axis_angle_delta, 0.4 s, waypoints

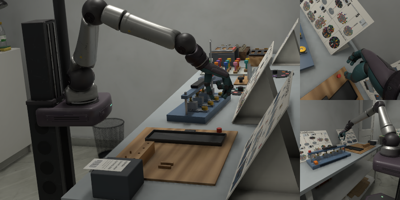R 636 -140 143, 4 1 -100, 92 38 4, 29, tips 15 25 124, 24 69 125, 6 69 126, -10 40 66, -22 39 59. Base. Camera 717 -1793 568, -19 95 -25, 98 18 -6

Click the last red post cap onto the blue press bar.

position: 0.2 -2.4 -9.9; rotation: -0.46 0.88 0.15 0.5; gripper: 2.9; thumb: 0.0 -0.1 0.0; index: 0.0 0.1 0.0; middle: 0.0 0.0 0.0; ring: 0.0 0.0 0.0; little: 0.0 0.0 0.0
base: 0.0 0.0 0.0
